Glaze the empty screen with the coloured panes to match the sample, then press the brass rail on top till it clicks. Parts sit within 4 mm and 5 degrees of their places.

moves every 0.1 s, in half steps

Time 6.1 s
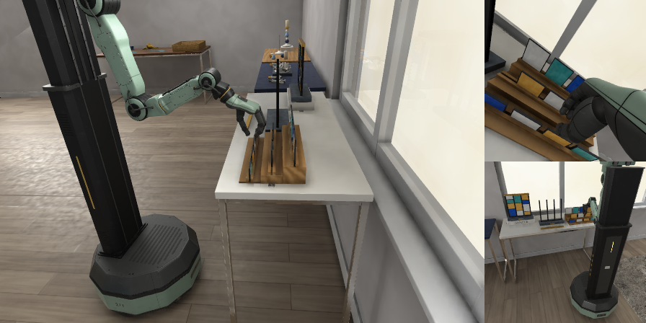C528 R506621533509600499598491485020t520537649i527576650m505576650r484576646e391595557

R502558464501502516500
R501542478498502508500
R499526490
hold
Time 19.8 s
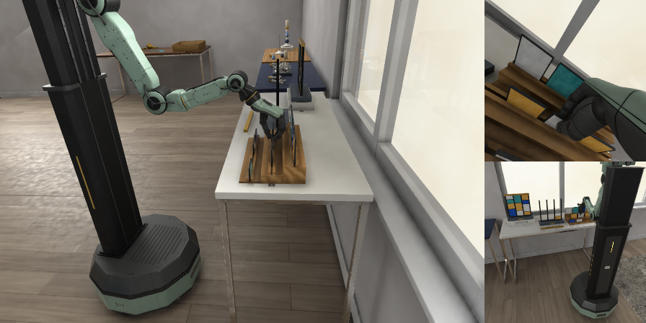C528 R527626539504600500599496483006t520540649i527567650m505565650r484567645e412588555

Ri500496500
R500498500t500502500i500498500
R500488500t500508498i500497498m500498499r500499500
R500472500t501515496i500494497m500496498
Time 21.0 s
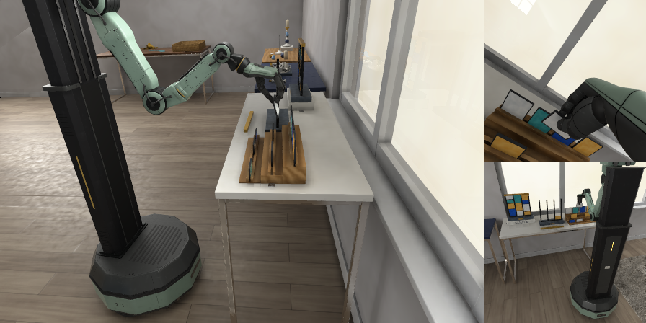C528 R530587547534594497593466485001t520545648i527565650m506565650r484565645e410589557

R515428563500498470500
R516432573505498476500
R514434577505496484500
R514434579506496494500
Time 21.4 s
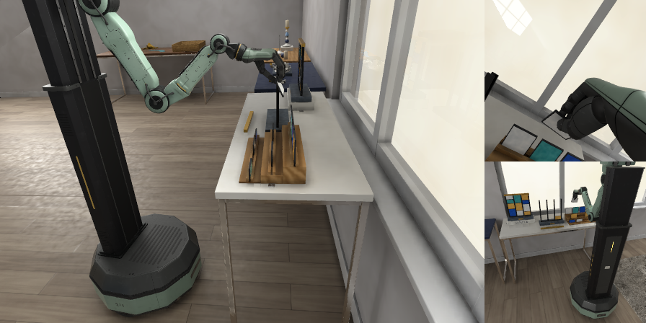C528 R534572563548588499587452486001t520545648i527565650m506565650r484565645e410589562

R512438581506496500500
R512438585508496500500
R511442588508496500500
R509446590506496500500
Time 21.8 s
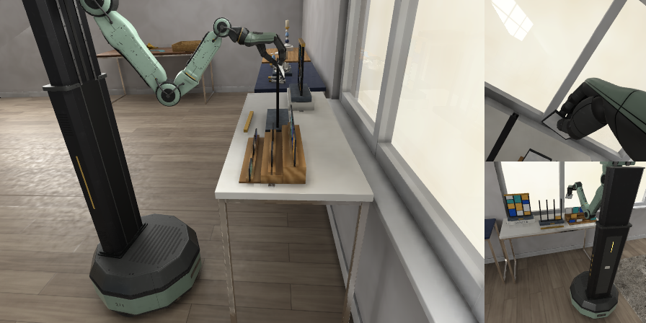C528 R536559582548587505587453485001t520545648i527565650m506565650r484565645e420584569

R509450592506496500500
R509452594508494502500
R511456596505496510500
R513460595501496518500
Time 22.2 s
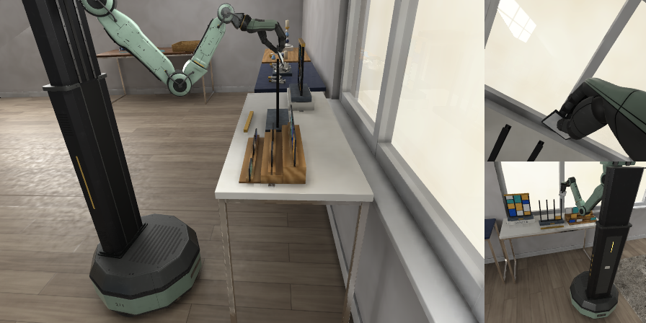C528 R538549603544589510590458486001t520545648i527565650m506565650r484565645e430577579

R515466597499496526500
R517470597496498532500
R515476595492498532500
R515482591490500533500t500516495r500498499
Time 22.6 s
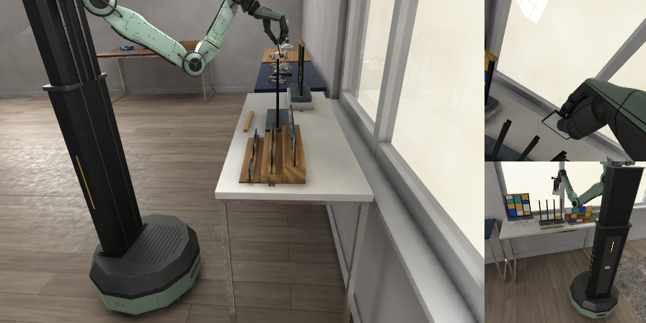C528 R541544624521598506597480489001t520545648i527565650m506565650r484565645e444560594

R513496589489500529500
R513510587491500522500
R510528568495500516500
R506540540496500508500
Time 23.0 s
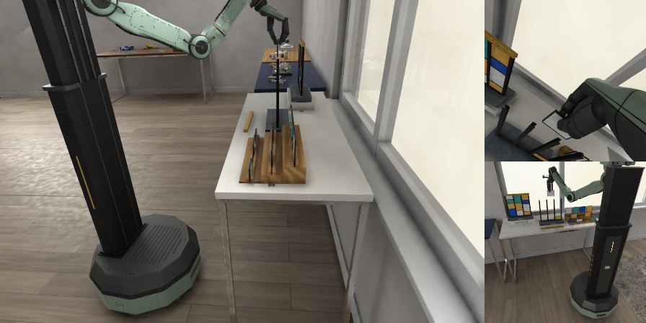C528 R543548641505600500599495489001t520545648i527565650m506565650r484565645e450544606

R503538516
R500526502
R500512498
hold
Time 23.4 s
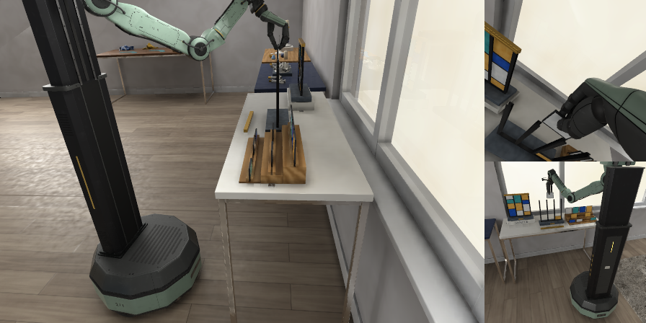C528 R543553642505600499599495489001t520545648i527565650m506565650r484565645e448546606

hold
hold
hold
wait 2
R500504500498498502500
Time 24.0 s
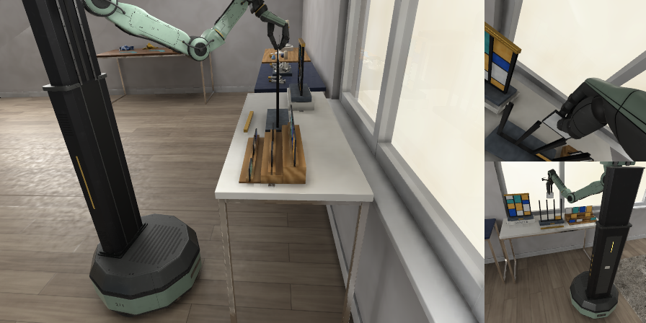C528 R543553642505600500599495489001t520545648i527565650m506565650r484565645e448546606

R500510500496496502500
R498512498496494500500
R498516498498494500500
R500520498
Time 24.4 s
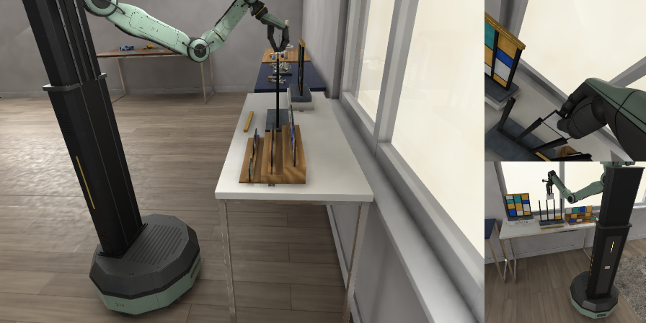C528 R543555641504600497600496493001t520545648i527565650m506565650r484565645e448547606

R500522500
R500530500
R500542500
R498562498502500500500
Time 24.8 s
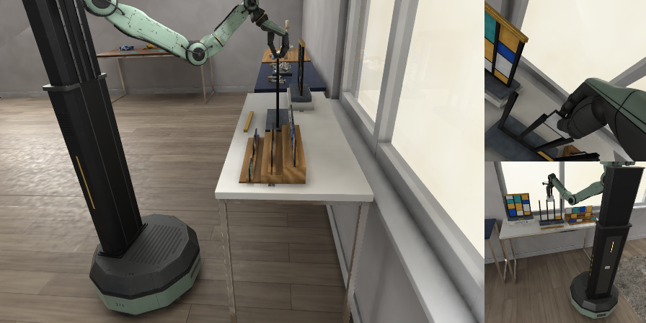C528 R543564641504600498600496494001t520545648i527565650m506565650r484565645e446551604

R500578498
R500590498502500500500
R500594500
R500594500
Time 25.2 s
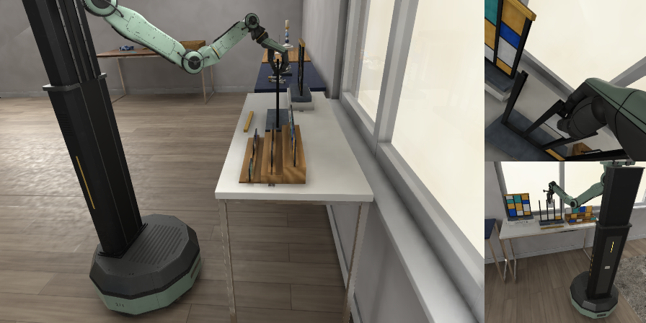C528 R543584641503600499600496494001t520545648i527565650m506565649r484565645e441559601

R500594498
R500594498
R500594500
R500592500
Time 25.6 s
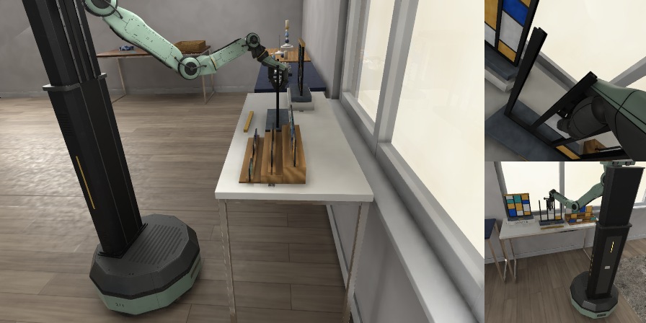C528 R543603641503600499600497494001t520545648i527565650m506564649r484564645e437565599

R500588498
R500578498
R500564500
R500544500
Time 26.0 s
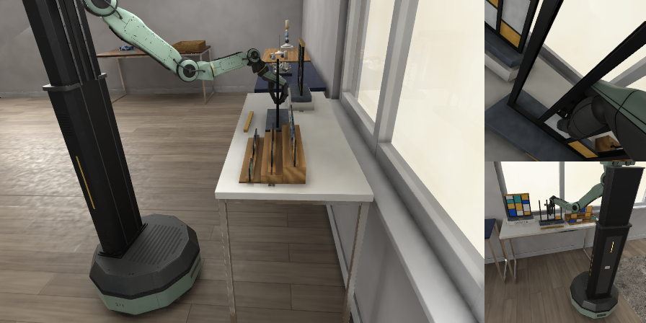C528 R543621641503600499600497493001t520545648i527565650m506564649r484564644e435567598

R498528498t500512496i499492497m500497499r500499500
R500516498t500504499i500497499m500499500r500499500
R500510500t500499500i501500500m500501500r500501500
R500504500i500501500
